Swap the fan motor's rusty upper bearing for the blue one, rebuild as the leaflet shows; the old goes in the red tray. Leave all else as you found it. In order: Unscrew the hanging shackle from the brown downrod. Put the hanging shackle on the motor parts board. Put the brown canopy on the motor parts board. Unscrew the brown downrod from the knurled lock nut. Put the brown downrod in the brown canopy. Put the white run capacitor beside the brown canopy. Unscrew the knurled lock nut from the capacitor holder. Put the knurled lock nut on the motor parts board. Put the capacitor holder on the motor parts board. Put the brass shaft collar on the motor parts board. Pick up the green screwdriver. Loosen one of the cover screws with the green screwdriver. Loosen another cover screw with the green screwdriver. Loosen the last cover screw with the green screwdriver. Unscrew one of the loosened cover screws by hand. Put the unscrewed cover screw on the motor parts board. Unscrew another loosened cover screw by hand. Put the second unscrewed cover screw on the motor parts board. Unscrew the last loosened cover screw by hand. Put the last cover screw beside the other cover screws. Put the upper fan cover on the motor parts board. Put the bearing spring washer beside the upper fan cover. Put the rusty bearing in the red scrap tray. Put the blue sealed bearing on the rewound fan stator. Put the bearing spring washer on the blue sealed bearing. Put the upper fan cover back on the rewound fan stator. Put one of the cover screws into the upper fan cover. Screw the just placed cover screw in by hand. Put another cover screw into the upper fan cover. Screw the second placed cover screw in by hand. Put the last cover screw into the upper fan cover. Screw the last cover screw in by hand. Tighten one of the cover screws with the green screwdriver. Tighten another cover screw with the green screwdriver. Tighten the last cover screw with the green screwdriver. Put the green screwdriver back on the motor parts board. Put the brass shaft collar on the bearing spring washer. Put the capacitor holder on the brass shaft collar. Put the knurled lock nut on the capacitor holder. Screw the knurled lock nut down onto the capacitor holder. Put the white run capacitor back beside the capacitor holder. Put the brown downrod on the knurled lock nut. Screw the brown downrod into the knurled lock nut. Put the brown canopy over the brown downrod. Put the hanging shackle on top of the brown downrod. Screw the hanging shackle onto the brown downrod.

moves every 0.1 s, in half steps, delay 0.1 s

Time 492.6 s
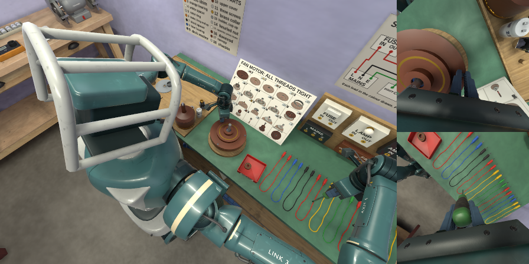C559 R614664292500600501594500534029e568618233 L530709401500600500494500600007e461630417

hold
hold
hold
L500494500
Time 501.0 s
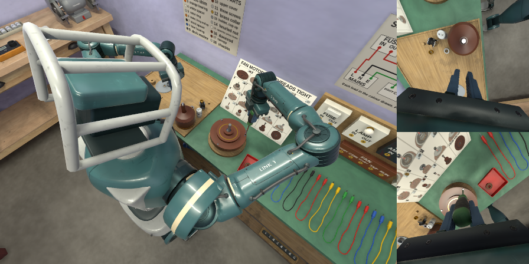C559 R558670376500600501528501404029e570597304 L468674427500600501408500461016e393613425

R496478500500482500500
R491486496500464500500
R486488496501444502500
R483486493501428502500
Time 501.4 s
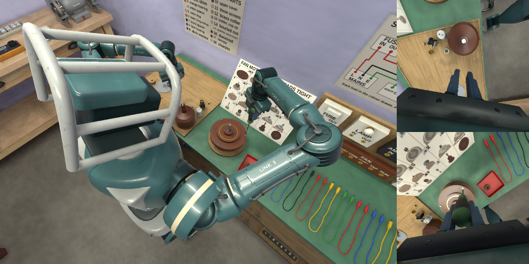C559 R557666376500600501546501411029e570596303 L468673427500600501408500461016e393613425

R480486492500422500500
R481486494500424500500
R481484494500422500500e499496498
R481484494500422500500
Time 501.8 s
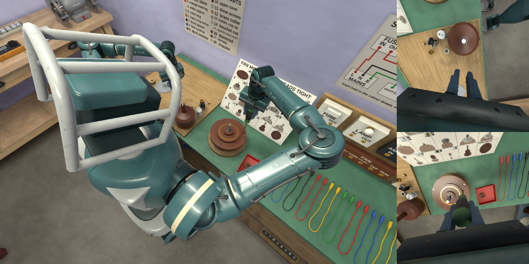C559 R552662374500600501590501457029e570596302 L468673427500600501408500461016e393613425

R481484494500422500500
R480486492500422500500
R480488492500420500500
R480490492500422500500
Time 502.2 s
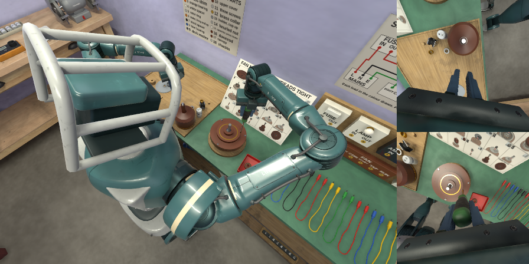C559 R548659373500600501599500515029e571597301 L468673427500600501408500461016e393613425

R478494493500422500500
R476498493501422502500e501504502
R476500490498422501500e501504502
R477498492500422500500e501506502
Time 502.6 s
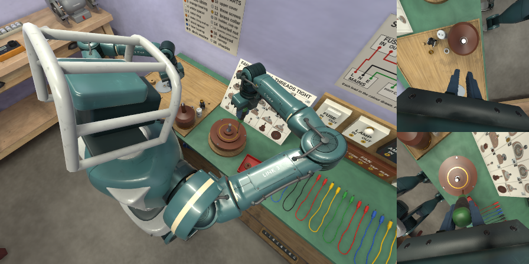C559 R544659371500600501579500561029e571598301 L468673427500600501408500461016e393613425

R476500493500422500500e502510504
R476500493500422500500e502508504
R476500493500422500500e502508504
R477500492500422500500e500506504
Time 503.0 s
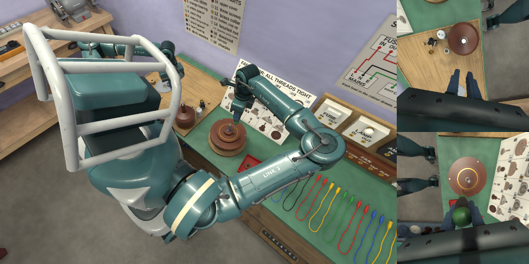C559 R539658369500600501532499595029e572600302 L468673427500600501408500461016e393613425

R477500492498422501500e500506504
R477500492498422501500
R476504493501420502500
R478508493501422502500
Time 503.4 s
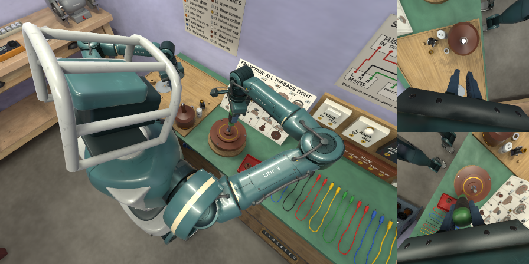C559 R533659367500600501468499595029e572602303 L468673427500600501408500461016e393613425

R480510492500422500500
R480512492500422500500
R480514492500422500500e499510507
R480514492500422500500e498506508
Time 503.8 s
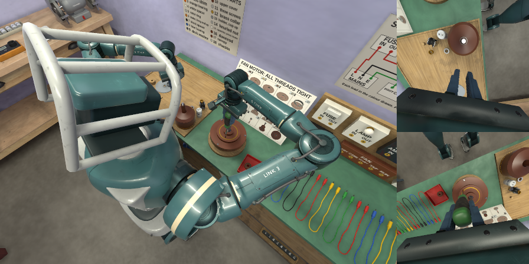C559 R529661366500600501425499567029e572605304 L468673427500600501408500461016e393613425

R481512494500422500500
R478512493500422500500
R481512494500424500500
R483514493500426500500
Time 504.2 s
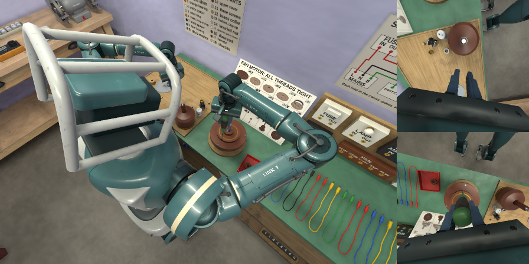C559 R525664365500600501401500515029e572608306 L468673427500600501408500461016e393613425

R486510494500442500500
R489506497500462500500
R495502498500480500500
hold
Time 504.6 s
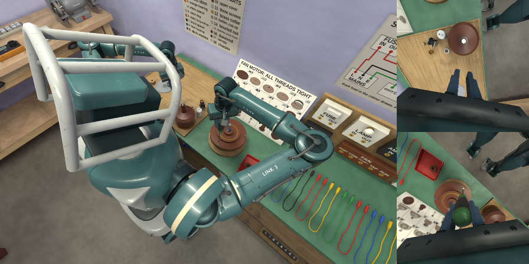C559 R522666364500600501403500476029e572610307 L468673427500600501408500461016e393613425

hold
hold
hold
R500506500
R500512500
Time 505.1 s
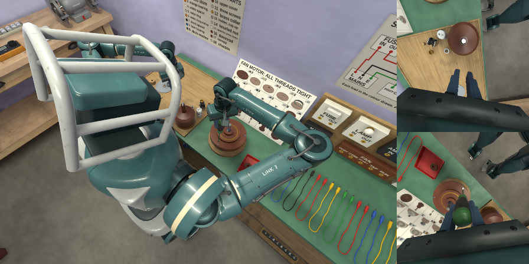C559 R522667364500600501403500476029e572610307 L468673427500600501408500461016e393613425

R500518500
R500522500
R500522500
R498516501e499502503
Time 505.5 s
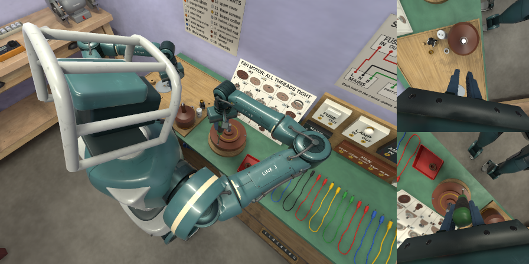C559 R522671364500600501403500476029e572613307 L468673427500600501408500461016e393613425

R500510500e500500500
R500506500500508500500e500500500
R500506500500544500500e500498500
R500506500500584500500
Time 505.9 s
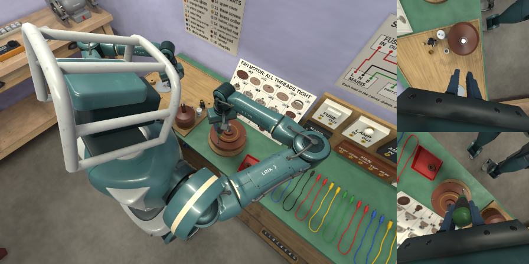C559 R522672364500600501401500490029e572612307 L468673427500600501408500461016e393613425

R498506501500604500500
R498504501500608500500
R498504501500608500500e496488502
R498504501500610500500
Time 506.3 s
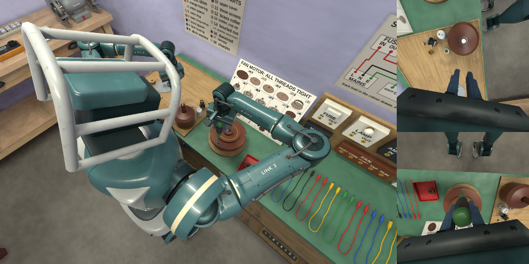C559 R522672364500600500428500570029e572610308 L468674427500600501408500461016e393613425

R498504501500610500500
R498504501500608500500
R500504500501606502500
R501504502501610502500e497488499
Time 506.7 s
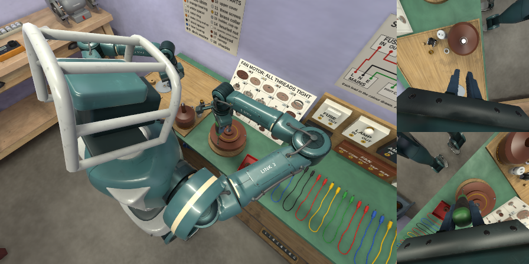C559 R522672364500600501500499600029e571609308 L468673427500600501408500461016e393613425

R499504503500610500500
R499504503500608500500
R501504502500610500500
R501504502501600502500
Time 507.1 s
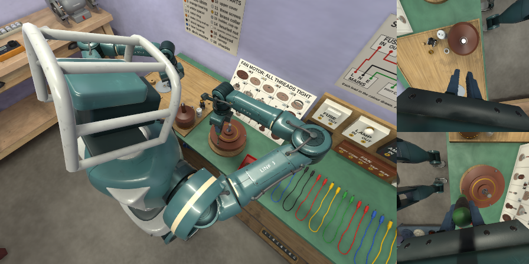C559 R522672364500600500565500576029e571606308 L468673427500600501408500461016e393613425

R500504500501564502500
R500504500500526500500
hold
hold
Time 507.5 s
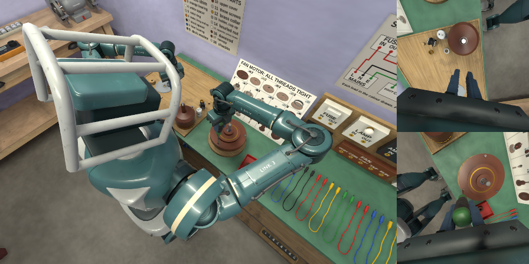C559 R522672365500600500583500556029e570606308 L468673427500600501408500461016e393613425

R500504500501536502500e499492498
R500504500501568502500
R501504502500582500500
R501504502500578500500
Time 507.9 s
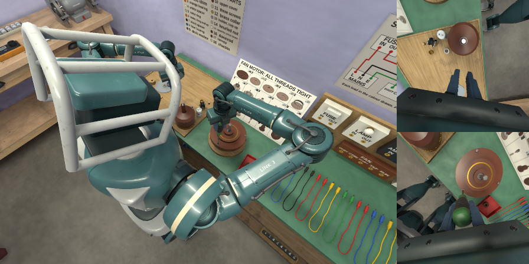C559 R522672365500600500598500521029e570604308 L468673427500600501408500461016e393613425

R500504500501550502500
R500504500501522502500
hold
hold
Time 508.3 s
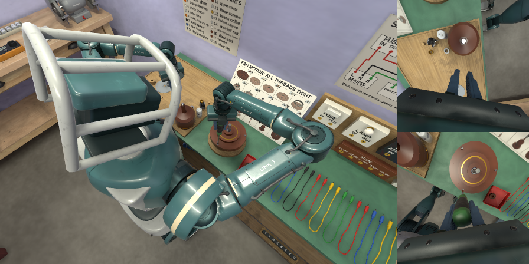C559 R522672365500600500600500500029e570603308 L468673427500600501408500461016e393613425

R500504500500498500500
R500502500500494500500
R500494500501494502500
R500484500
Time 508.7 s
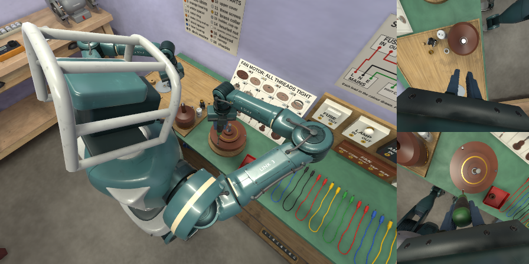C559 R522672365500600500600500503029e570603308 L468674427500600501408500461016e393613425

R498474501500498500500
R501472502500494500500
R502476508500480500500
R504482516500462500500
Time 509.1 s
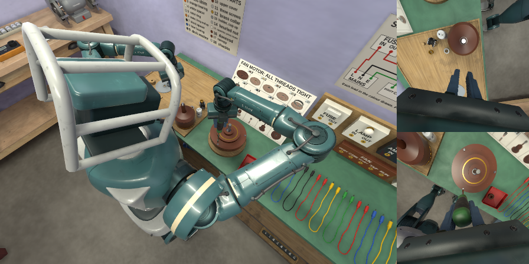C559 R522666366500600500599500513029e570601307 L468673427500600501408500461016e393613425

R505482522500440500500e492496511
R506478528500426500500
R507476530502422499500
R507478530500420500500
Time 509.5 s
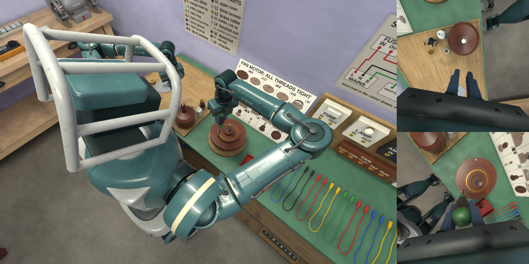C559 R523662371500600500583500556029e568601310 L468673427500600501408500461016e393613425

R507480530500418500500
R506484533501420502500
R507490535501420502500
R508496536500420500500
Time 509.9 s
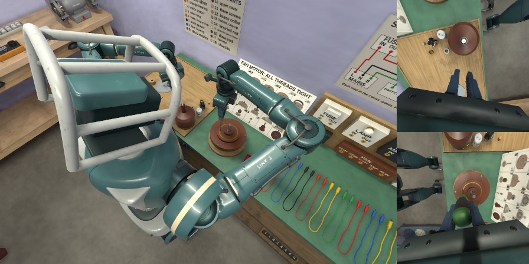C559 R525658378499600500536500593029e566604315 L468673427500600501408500461016e393613425

R509500538502420499500
R509500538502420499500e485504524
R508500536500420500500
R508502536500418500500
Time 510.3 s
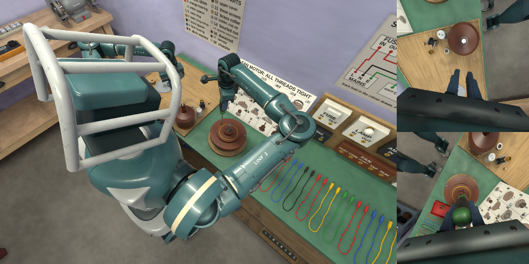C559 R527658387499600500471500596029e563606320 L468673427500600501408500461016e393613425

R507508535501420502500
R509514534502420499500
R508518532502420499500
R505520531500420500500
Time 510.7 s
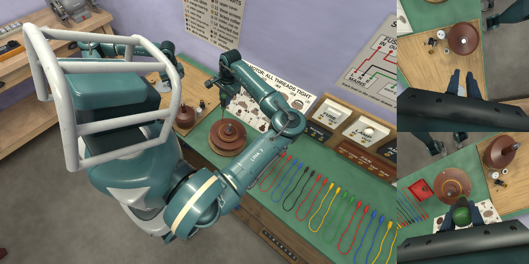C559 R528661393500600500427499568029e560610325 L468673427500600501408500461016e393613425

R507520530500420500500
R506520528500424500500
R506516524503440501500
R502510517503460501500
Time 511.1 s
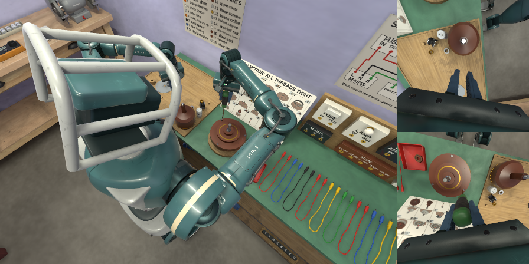C559 R530665399499600500402499521029e557614329 L468673427500600501408500461016e393613425

R502504508500480500500
hold
hold
hold
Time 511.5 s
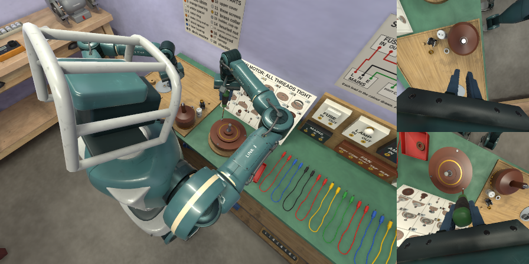C559 R530666400499600500401499513029e556614330 L468673427500600501408500461016e393613425

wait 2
R500506500
R500512500
R500518500
R498522501
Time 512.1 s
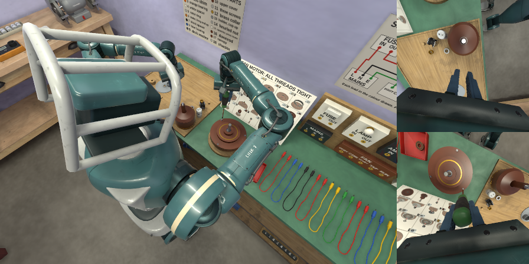C559 R530669400499600500401499513029e557615330 L468673427500600501408500461016e393613425

R498522501
R498516501
R500510500
R500506500500506500500
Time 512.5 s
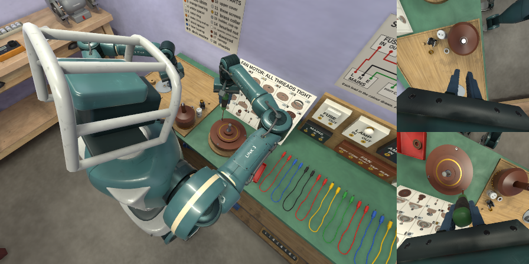C559 R530671401499600500401499513029e556617330 L468673427500600501408500461016e393613425

R500506500500544500500
R500506500500584500500
R497506499500604500500
R498504501500608500500
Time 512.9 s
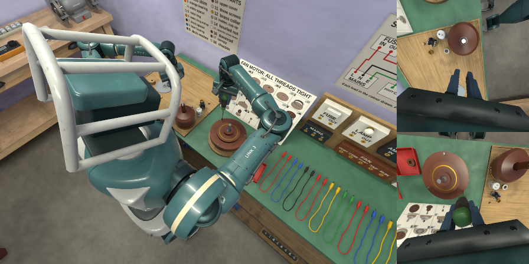C559 R530672401500600501419499559029e557617330 L468673427500600501408500461016e393613425

R498504501500610500500e498490501
R498504501500610500500
R498504501500608500500
R498504501500608500500
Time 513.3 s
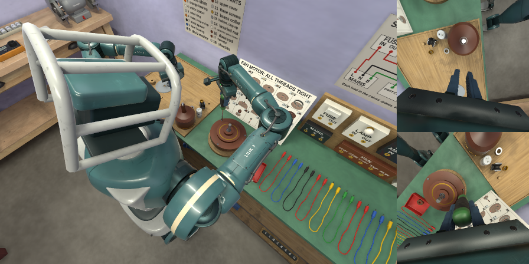C559 R529672401500600501486499599029e556615330 L468673427500600501408500461016e393613425

R499504503498610501500
R501504502498610501500
R500504500500608500500
R500504500500608500500
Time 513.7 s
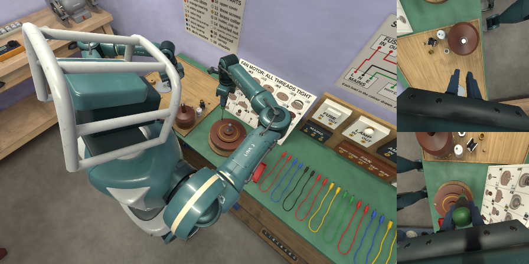C559 R529672401500600501570499572029e556614331 L468673427500600501408500461016e393613425

R501504502500610500500
R501504502500602500500
R500504500501564502500
hold
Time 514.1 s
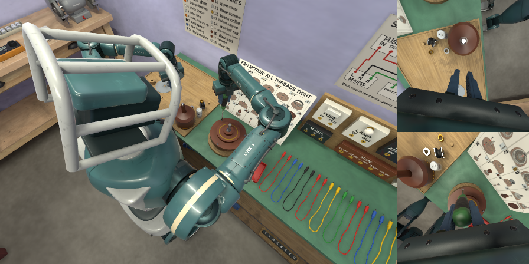C559 R529672401500600501597500522029e555613331 L468673427500600501408500461016e393613425

hold
hold
R499504503498534501500
R501504502498568501500
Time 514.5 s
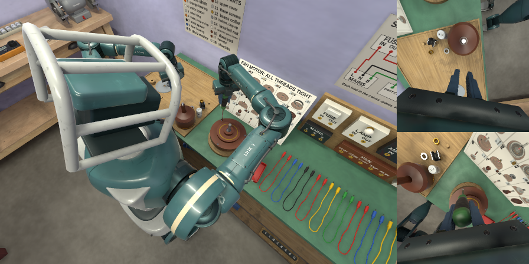C559 R529672402500600500600500506029e555613331 L468673427500600501408500461016e393613425

R500504500501582502500
R500504500501578502500
R500504500501550502500
R498504501500520500500
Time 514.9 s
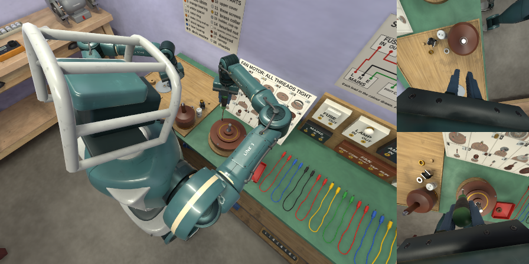C559 R530672401500600500594500465029e555612331 L468673427500600501408500461016e393613425

hold
hold
R501504502501498502500 L503496494494498497533
R501502502501494502500 L507492487488496495500
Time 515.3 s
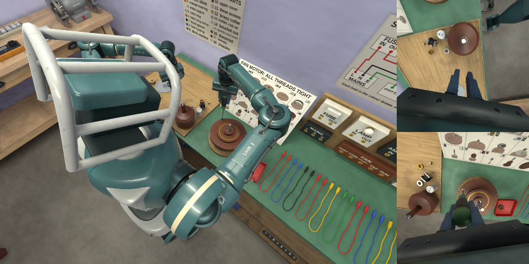C559 R530672401500600500594500465029e555612331 L468673427501600499408500461016e393613425

R501494502 L509486479479492491500
R500486500501498502500 L515480472473488487500
R498474501 L517476468469488485500
R499472498500496500500 L516476467469488485500
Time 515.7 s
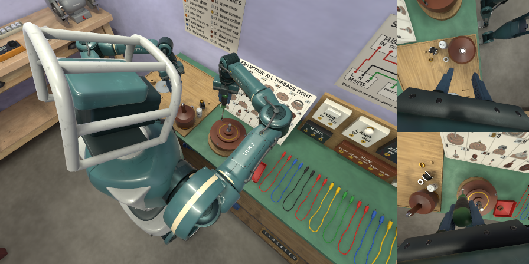C559 R529669402499600501594501467029e555611330 L471669421510598481411501454049e391614424

R497478495498484496500e496482500 L516476467469488485500
R494486492498470492500e494480501 L518474466470486482500
R486486487498452488500 L519474467470488482500
R482484483499440485500 L516474467470488482500
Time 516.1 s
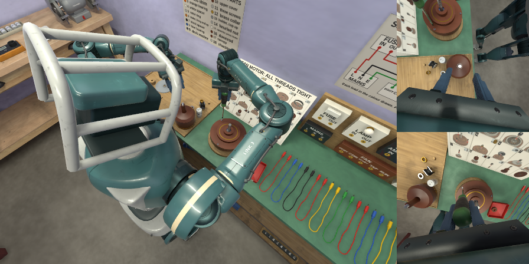C559 R528665400505600500599495488029e554607330 L475664414525589462416500446049e387616423

R482482483501434484500 L517472468471488479500
R483482484502434483500 L517472468473488478500
R483482484505432484500 L518472470473488478500
R483482484506432486500 L518472470473488478500
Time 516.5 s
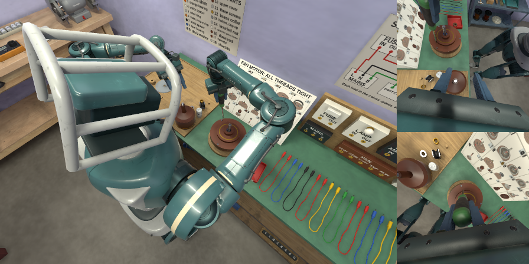C559 R524662396516598508591482537029e555603328 L479658407542574448421501439049e382618421

R481482485509434486500 L518472470473488478500
R478482489510434485500 L518470470473488478500
R477482487511432487500 L518470470474488477500
R477482487513434491500 L517470473474488477500
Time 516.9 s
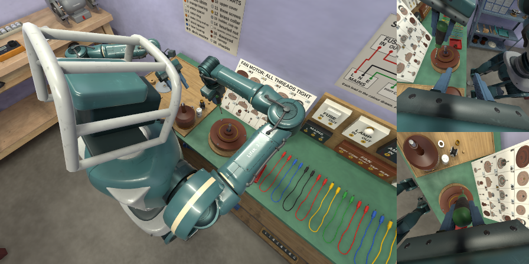C559 R519657393518595527555468577029e558600323 L483651400559552439428501431049e378621418

R476480488514434493500 L517470473475488475500
R475482486515432494500 L516472475476488476500
R473482487516432496500 L510478481483490482500
R472482485517434498500e529508457 L507486487489492488500
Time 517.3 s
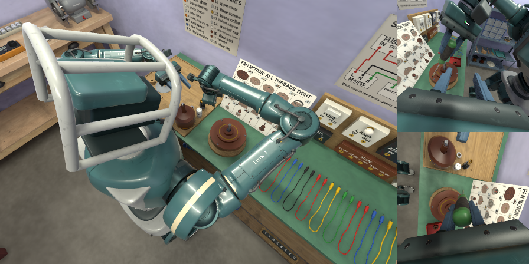C559 R513653390504590544510456589029e565601316 L486645395571533438434501425049e374623416

R469480485518434500500 L503492494
R469480485517434502500
R471482484516432505500
R470482482516432505500
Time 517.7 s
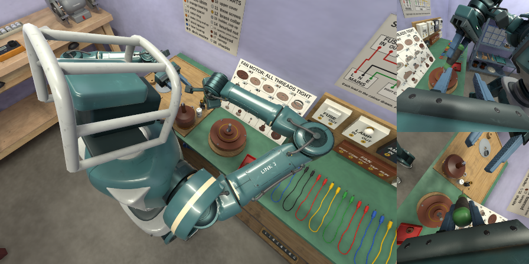C559 R508649387482584551473446580029e571606306 L486644395572531438434501425049e373623415

R466482479515434508500
R469482480514438509500 L500500500499500498500
R477484483511450508500
R485490490506466506500
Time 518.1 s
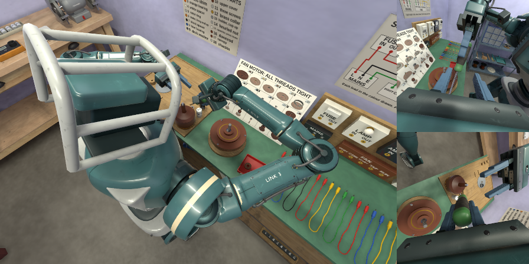C559 R501645382454577545445436554029e575614302 L486644395572530438434501425049e373623415

R493496495502482504500
hold
R499500498
hold
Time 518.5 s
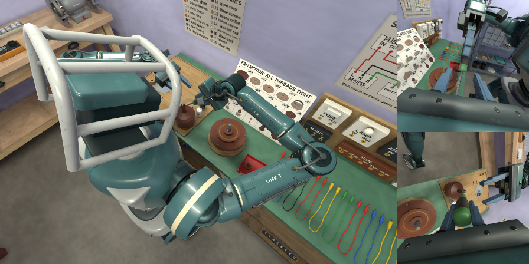C559 R500645382451576543443435551029e575616302 L486644395572530438434501425049e373623415

hold
hold
L508504494e506494506
L517508484e513494511
R500500500 L527512474e523498517
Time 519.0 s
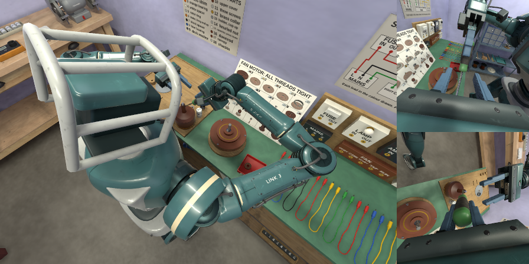C559 R500645382451576543443435551029e575615302 L487645394572530438434501425049e374622416

L535516468e532502522
L540516465e538502525
L540516465e542502523
L531512472e534500518
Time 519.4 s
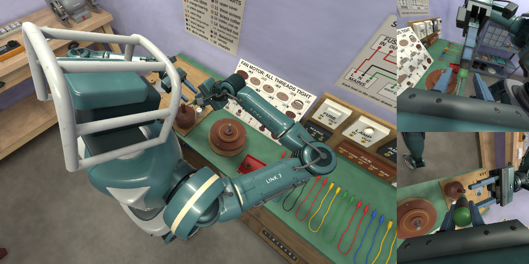C559 R500645382451576543443435551029e575616302 L496649386572530437434501425049e382623421

L518508483500500500500
L510504493
hold
L500500500
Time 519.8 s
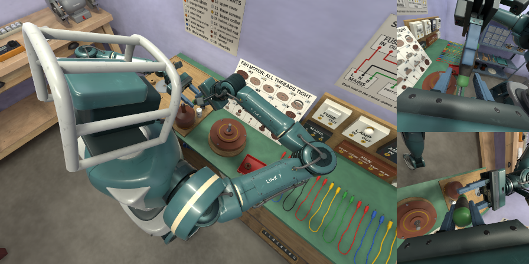C559 R500645382451576543443435551029e575615302 L499650384572530437434501425049e385623422

L498500501500500500460
hold
L500500500
hold
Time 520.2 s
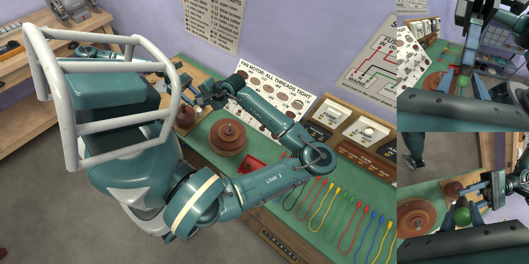C559 R501645382451576543443435551029e575615302 L499650384572530437434501425033e385623422

hold
hold
hold
hold
R497500499500500500526
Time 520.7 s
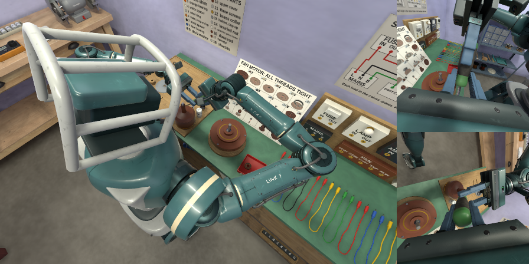C559 R501645382452576543443435551029e575615302 L499650383571530437434501425027e385623422

hold
hold
hold
hold
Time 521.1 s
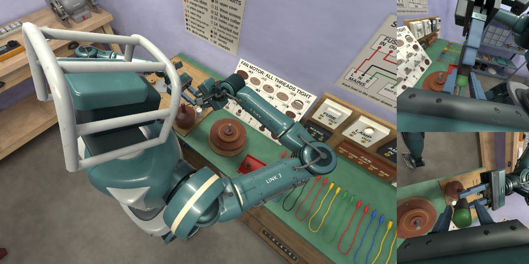C559 R500645382452576543443435551055e575615302 L499650384572530437434501425027e385623422

hold
R503494496
R509484491
R520470483
R530456475
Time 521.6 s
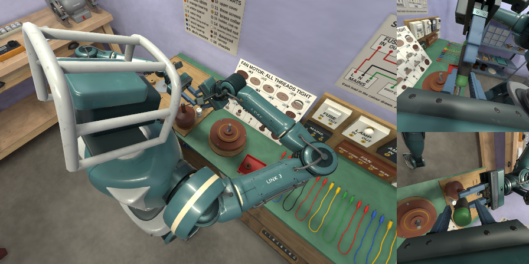C559 R502643381452576543443435551055e576614299 L499650384572530437434501425027e385623422

R529452473
R523462479
R517482484496502502500 L500506509501496502500
R518502486492506502500e505494479 L503516523502490504500
